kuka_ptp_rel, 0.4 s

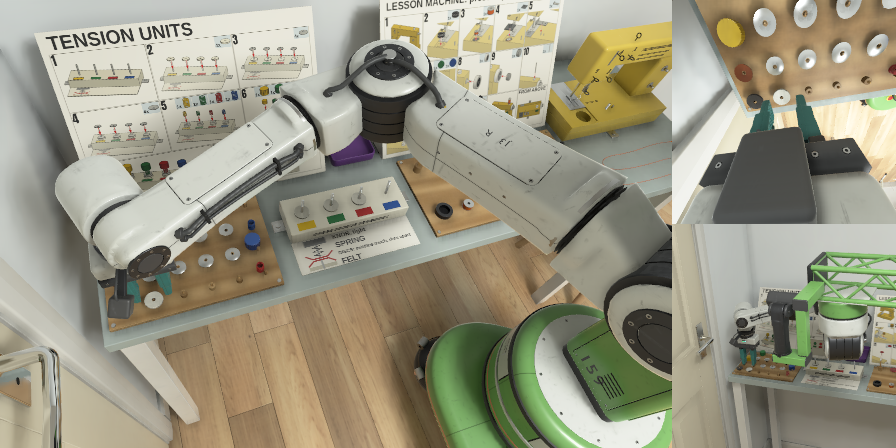R joints 70 87 -101 93 87 -79 111, 826 -297 52, -1 1 -100, -100 -4 1, 34. Torso joints 374. Base. Camera 722 42 704, -26 -49 -83, -95 30 12

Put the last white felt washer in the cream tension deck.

PTP_REL {A1 -0.55, A2 -1.26, A3 -0.67, A4 -0.93, A5 -1.13, A6 0.66, A7 -0.09}
